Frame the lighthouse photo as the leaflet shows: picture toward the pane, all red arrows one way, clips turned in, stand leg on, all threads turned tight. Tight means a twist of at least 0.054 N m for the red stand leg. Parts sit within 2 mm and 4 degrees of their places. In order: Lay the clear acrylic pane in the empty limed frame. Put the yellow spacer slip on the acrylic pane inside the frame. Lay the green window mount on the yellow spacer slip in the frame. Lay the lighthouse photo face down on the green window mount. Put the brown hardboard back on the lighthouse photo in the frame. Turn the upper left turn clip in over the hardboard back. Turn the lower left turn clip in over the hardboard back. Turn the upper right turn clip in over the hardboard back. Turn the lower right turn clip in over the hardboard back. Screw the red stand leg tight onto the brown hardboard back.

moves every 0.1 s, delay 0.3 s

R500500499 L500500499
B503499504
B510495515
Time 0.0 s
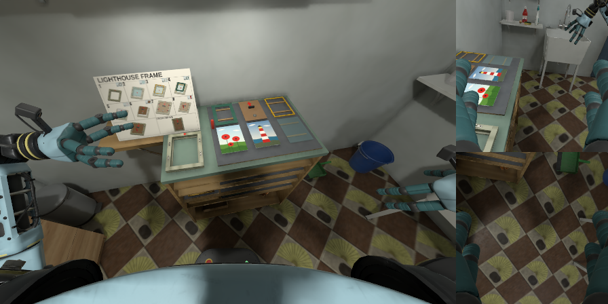C553 R614589289510590542593476529112t519434631i519566631m481566631r481434631e603590209 L435563311597507523524490403112t519566631i519434631m481434631r481566631e396603237

B519489530
B528485544
B536482555
B542479564
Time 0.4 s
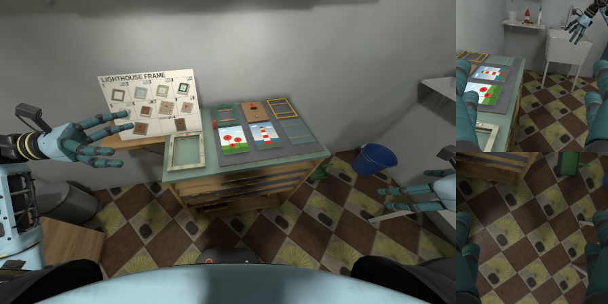C553 R614589290510590543593476529112t519434631i519566631m481566631r481434631e603590208 L435563311597507523524490403112t519566631i519434631m481434631r481566631e396603239

B546477571
B548476573
B548477572
R499499500 B545478568
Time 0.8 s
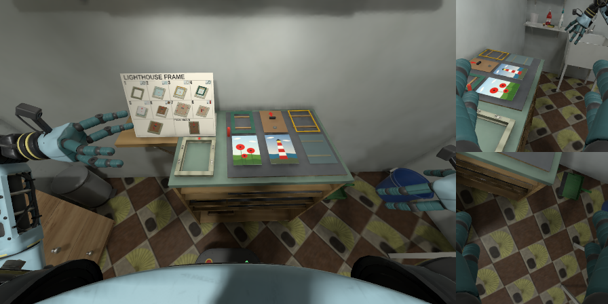C553 R614590289510590542593476529112t519434631i519566631m481566631r481434631e601590204 L435563311597507523524490403112t519566631i519434631m481434631r481566631e395603238

B540481561
B533483551
B525487539
B515492524
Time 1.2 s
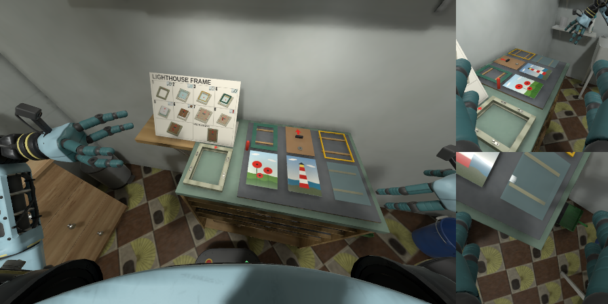C553 R614590289510590542593477529112t519434631i519566631m481566631r481434631e601590204 L435563311597507523524490403112t519566631i519434631m481434631r481566631e395603237

B506497510
hold
hold
hold
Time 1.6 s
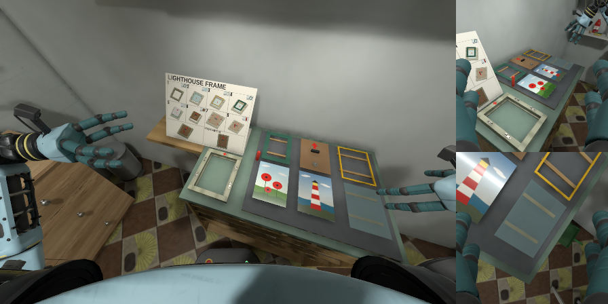C553 R614590289510590542593477529112t519434631i519566631m481566631r481434631e602590207 L435563310597507523524490403112t519566631i519434631m481434631r481566631e395603235

hold
hold
hold
hold
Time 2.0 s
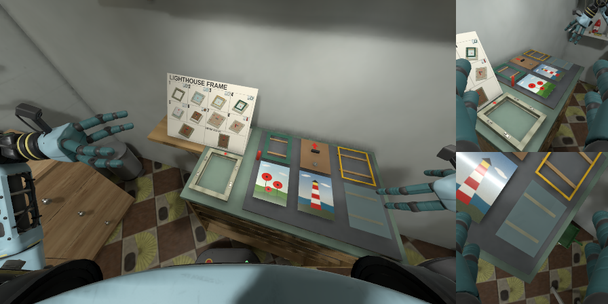C553 R614589289510590542593476529112t519434631i519566631m481566631r481434631e603590209 L435563311597507523524490403112t519566631i519434631m481434631r481566631e396603237

hold
Rt500498499i500503499m500503499r500497499
Rt500490495i500511495m500511495r500489495
Rt500480489i500520489m500520489r500480489
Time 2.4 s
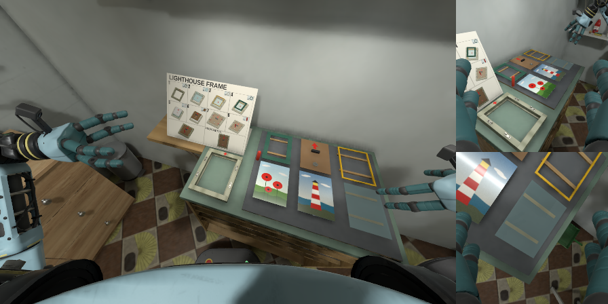C553 R614589289510590542593476529112t519434631i519566631m481566631r481434631e603590209 L435563311597507523524490403112t519566631i519434631m481434631r481566631e396603237

Rt500476484i500524484m500524484r500476484
Rt500481486i500520485m500520485r500480485
hold
hold
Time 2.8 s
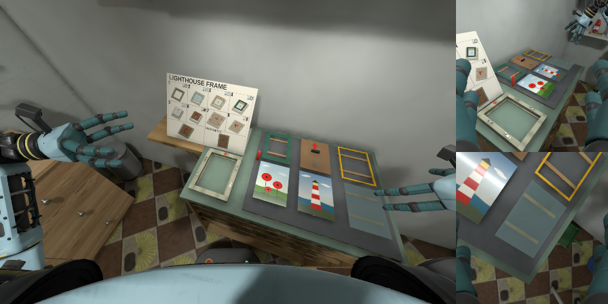C553 R614589289510590542593476529112t519420624i519578625m481578625r481422625e603590209 L435563311597507523524490403112t519566631i519434631m481434631r481566631e396603237

hold
R500501499t500501501i500499501m500499501r500501501 L500501499
R501505499500501500500t500513509i500487509m500487509r500513509 L500505500
R502512500499502501500e498495490 L500512502500500501500
R506525501495508503500t500512508i500488508m500488508r500512508e502488487 L501523508498501504500
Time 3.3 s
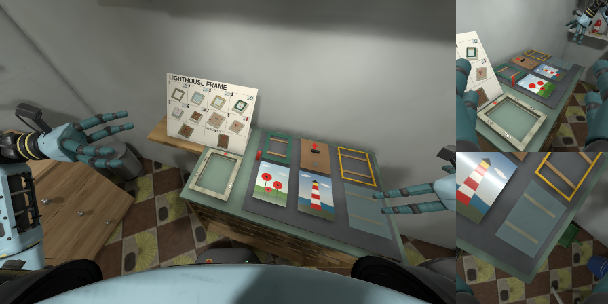C553 R614589289510590542593476529112t519406613i519593614m481593614r481407614e603590209 L435563311597507523524490403112t519566631i519434631m481434631r481566631e396603237

R510537502491516506500t500501500i500498501m500498501r500502501 L502533514497502507500
R515548503485525509500t500508504i500486507m500486507r500514507 L503542521495502512500
R519556505481532512500t500502501i500499500m500499500r500501500 L504546525495503515500
R522563505479535513500t500502501i500498501m500498501r500502501 L504547527494503516500
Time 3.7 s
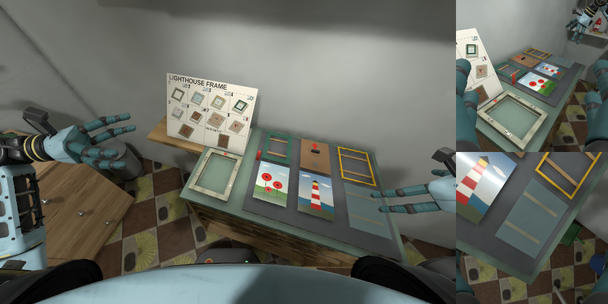C553 R615593290510591540594478526112t519419622i519582622m481582622r481418622e603589207 L435567312597508523524490403112t519566631i519434631m481434631r481566631e397603237

R522566505480535512500 L504548527494503516500
R518562503484527509500 L503549525494502515500
R513554501489519505500 L502550522495501514500
R507540499494510503500 L501549518496501511500
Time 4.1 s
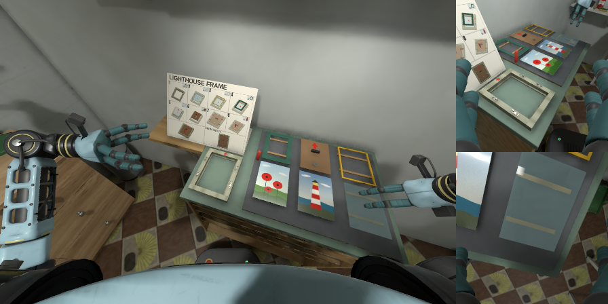C553 R621612291507598517600494496112t519422624i519577624m481577624r481423624e608585210 L437582320595524518521488403112t519566631i519434631m481434631r481566631e394601241

R503526499 L501545513498500508500
R501513499 L501536508499500505500
L500525504
R500501499 L500514502
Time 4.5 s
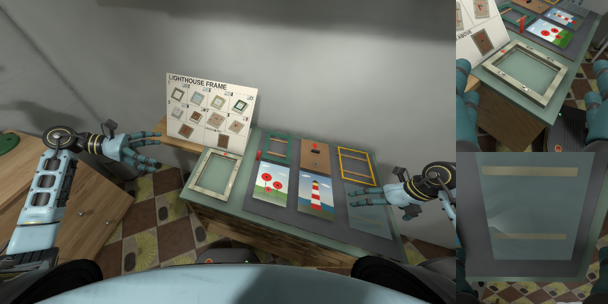C553 R626632291500600500595500470112t519422624i519578624m481578624r481422624e611584216 L438600328591540513520484403112t519566631i519434631m481434631r481566631e392599247

hold
hold
hold
hold
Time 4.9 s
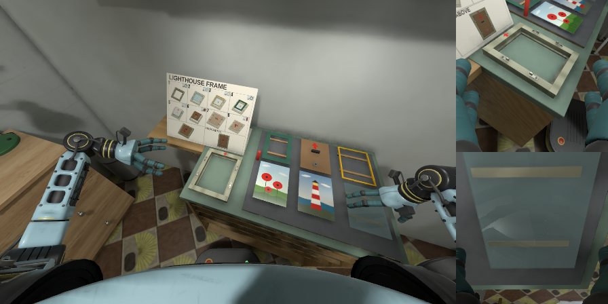C553 R626636291500600499595500469112t519422624i519578624m481578624r481422624e611584216 L438610330589543512521484403112t519566631i519434631m481434631r481566631e394600248

hold
L499499499
L499499498
hold
L499499498
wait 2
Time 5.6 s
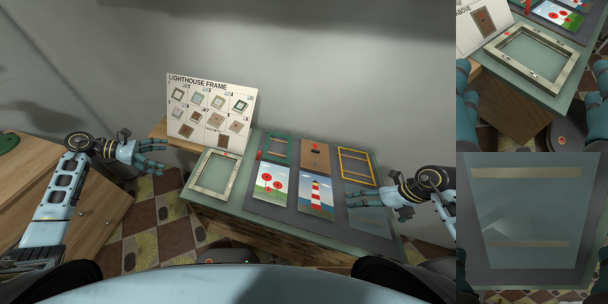C553 R626636291500600500595500469112t519422624i519578624m481578624r481422624e611584216 L438611331589544512521484403112t519566631i519434631m481434631r481566631e394600248

hold
R500505499
R500511499
R500516500
R499518500
R499516500501500499500
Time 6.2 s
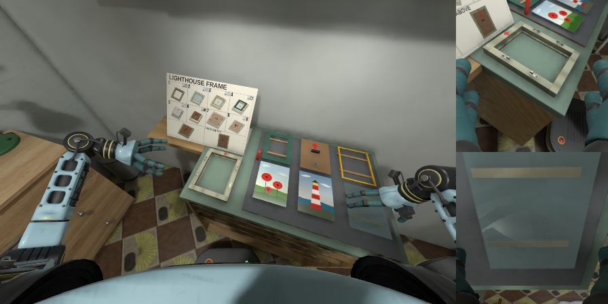C553 R626636291500600500595500469112t519422624i519578624m481578624r481422624e611584216 L438611330589544512521484403112t519566631i519434631m481434631r481566631e393599248

R500514499
R500508499
hold
hold
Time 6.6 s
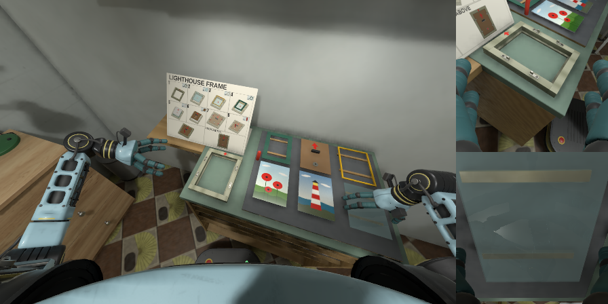C553 R626642291500600500595500469112t519422624i519578624m481578624r481422624e611585217 L438611330589544512521484403112t519566631i519434631m481434631r481566631e393599248

Rt500506504i500494504m500494504r500506504
Rt500512507i500488507m500488507r500512507
Rt500512507
Rt500502501i500495502m500495502r500505502
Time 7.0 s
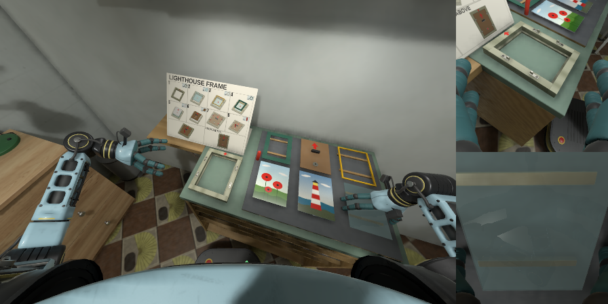C553 R626644291500600500595500469112t519422624i519578624m481578624r481422624e611585216 L438611330589544512521484403112t519566631i519434631m481434631r481566631e393599248

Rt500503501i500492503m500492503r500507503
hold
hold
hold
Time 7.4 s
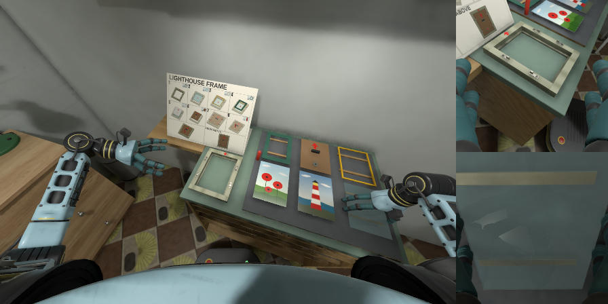C553 R627644291500600500595500469112t519428628i519572628m481572628r481428628e611585216 L438611330589544512521484403112t519566631i519434631m481434631r481566631e394599248

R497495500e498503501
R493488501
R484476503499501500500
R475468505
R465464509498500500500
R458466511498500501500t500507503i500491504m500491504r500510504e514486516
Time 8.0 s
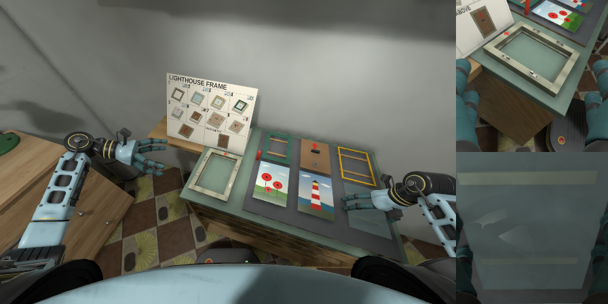C553 R626643292500600500595500469112t519428628i519571628m481571628r481428628e610586216 L438611330589544512521484403112t519566631i519434631m481434631r481566631e393599248

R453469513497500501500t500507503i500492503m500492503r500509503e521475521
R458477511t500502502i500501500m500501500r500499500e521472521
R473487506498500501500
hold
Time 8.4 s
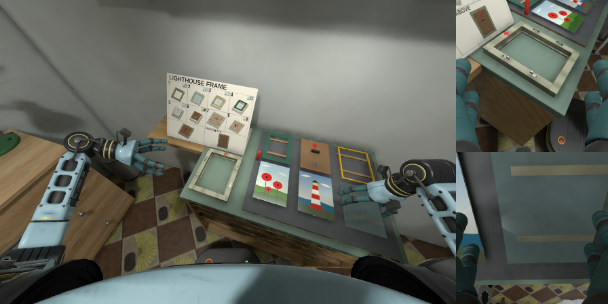C553 R615631295501600499595499469112t519432630i519564631m481564631r481435631e613584219 L438611330589544512521484403112t519566631i519434631m481434631r481566631e394600248

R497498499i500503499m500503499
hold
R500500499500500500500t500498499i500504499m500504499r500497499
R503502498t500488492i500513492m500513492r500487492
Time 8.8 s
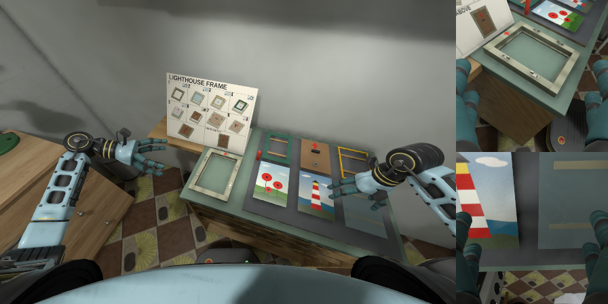C553 R604625297501600496595498468112t519434631i519564632m481564632r481435632e618577224 L438611330589544512521484403112t519566631i519434631m481434631r481566631e394599248

R507505497
R518509494501500500500t500491494
R529512490502500500500r500496497
R537516487503500500500i500502499m500502499
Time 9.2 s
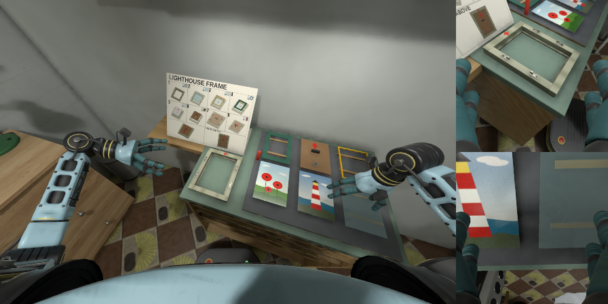C553 R605626298500600496595498469112t519431630i519569630m481569630r481431630e618577225 L438611330589544512521484403112t519566631i519434631m481434631r481566631e393599248

R540518487503500500500
R534517489
R524515492
R512510495501500499500
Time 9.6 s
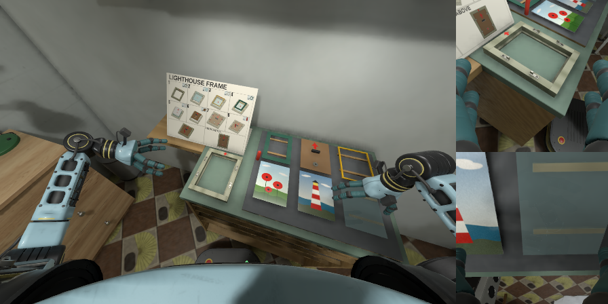C553 R613630295500600498595500468112t519422624i519577624m481577624r481422624e616579220 L438611330589544512521484403112t519566631i519434631m481434631r481566631e393599248

hold
hold
R500499499
hold
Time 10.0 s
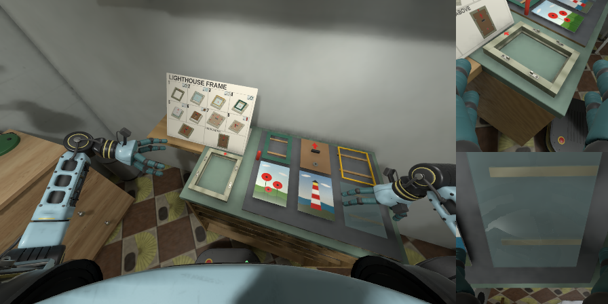C553 R622635292499600499595500468112t519422624i519578623m481578623r481422624e614580216 L438611330589544512521484403112t519566631i519434631m481434631r481566631e393599248

hold
R500504500
R500509500500499500500
R500515499
R500518499
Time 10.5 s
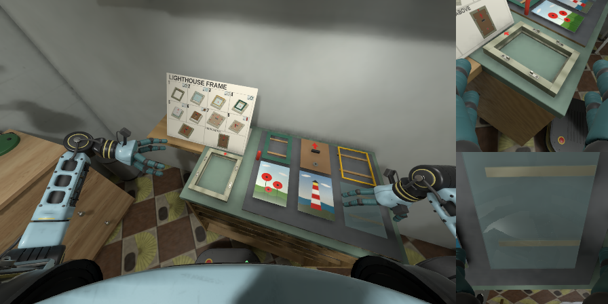C553 R623635292500600500595500468112t519422624i519578623m481578623r481422624e614580216 L438611330589544512521484403112t519566631i519434631m481434631r481566631e393599248

R500517499
R499514499
R499509499
hold
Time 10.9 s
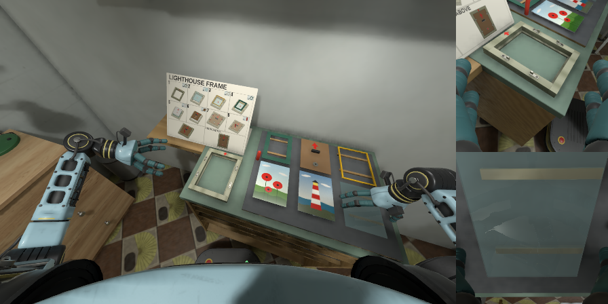C553 R623640292500600500595500469112t519422624i519578623m481578623r481422624e614580216 L438611330589544512521484403112t519566631i519434631m481434631r481566631e393599248

R500501499
R500500499t500502501i500498501m500498501r500501501
Rt500511507i500489507m500489507r500511507
hold
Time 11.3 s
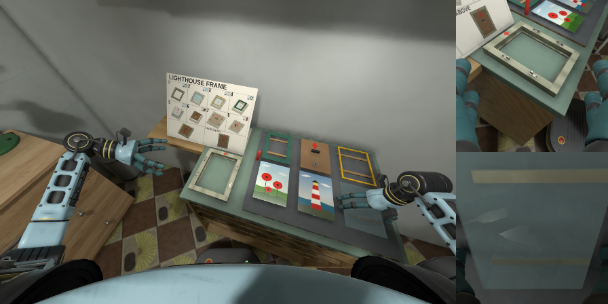C553 R623644292500600500595500469112t519422624i519578623m481578623r481422624e614581217 L438611330589544512521484403112t519566631i519434631m481434631r481566631e393599248

Rt500509505i500490506m500490506r500510506
Rt500500499i500498500m500498500r500501500
Rt500502500i500494502m500494502r500504501
hold
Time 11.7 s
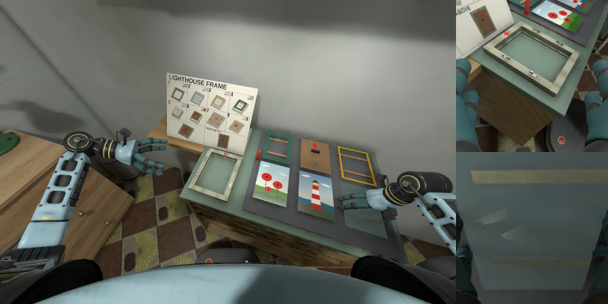C553 R623644292500600500595500469112t519429628i519573628m481572628r481428628e614581217 L438611330589544512521484403112t519566631i519434631m481434631r481566631e394599248

Rm500495502r500505502
Rt500503501i500495502
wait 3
R500497499
R500493499
R500488499
R499486499
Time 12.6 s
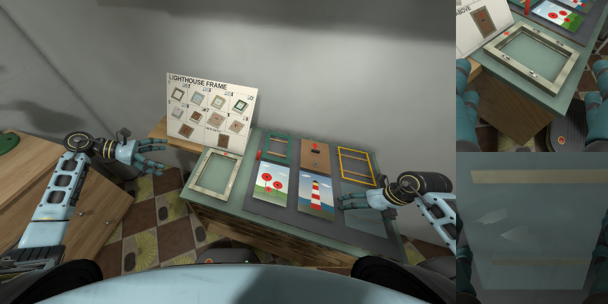C553 R623644292500600500595500469112t519429627i519572627m481572627r481428628e614581217 L438611330589544512521484403112t519566631i519434631m481434631r481566631e394599248

R499486499
R499488499
R500492499
hold
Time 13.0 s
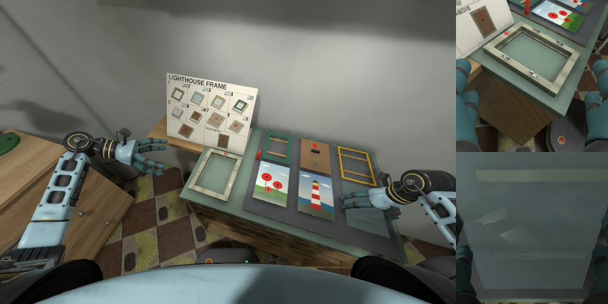C553 R623641292500600500595500469112t519429627i519572627m481572627r481428628e614580216 L438611330589544512521484403112t519566631i519434631m481434631r481566631e393599248

hold
hold
hold
R495495501
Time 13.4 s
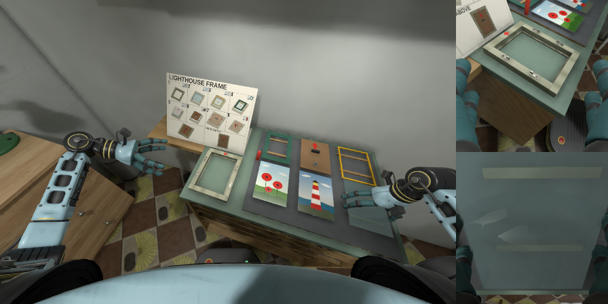C553 R623638292500600500595500469112t519429627i519572627m481572627r481428628e614580216 L438611330589544512521484403112t519566631i519434631m481434631r481566631e393599248

R489491503
R476485506499500500500
R464483509498500500500
R454483512497500500500
R449485513497500501500
